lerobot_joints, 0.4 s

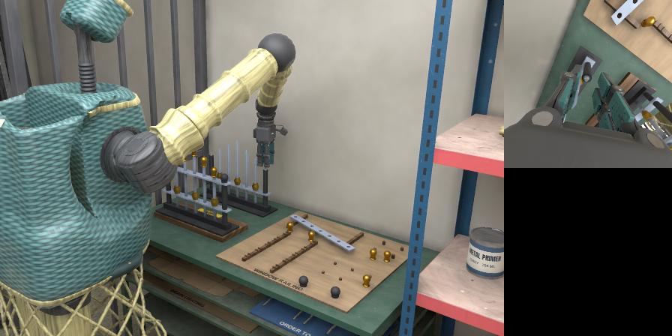R joints 121 7 40 85 -47 -55 121, 818 32 226, 1 1 -100, -95 -32 -1, 29. Torso joints 775. Base. Camera -709 -1331 915, 69 65 -33, 69 -73 0
{"j1.pos": 121.0, "j2.pos": 7.3, "j3.pos": 40.3, "j4.pos": 84.8, "j5.pos": -47.1, "j6.pos": -55.2, "j7.pos": 120.7, "grip.pos": 26, "t1.pos": 774.9, "forward.pos": 0.0, "left.pos": 0.0, "turn_left.pos": 0.0}

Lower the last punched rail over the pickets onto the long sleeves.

{"j1.pos": 124.3, "j2.pos": 12.1, "j3.pos": 37.8, "j4.pos": 88.4, "j5.pos": -46.7, "j6.pos": -55.3, "j7.pos": 123.7, "grip.pos": 37, "t1.pos": 775.2, "forward.pos": 0.0, "left.pos": 0.0, "turn_left.pos": 0.0}
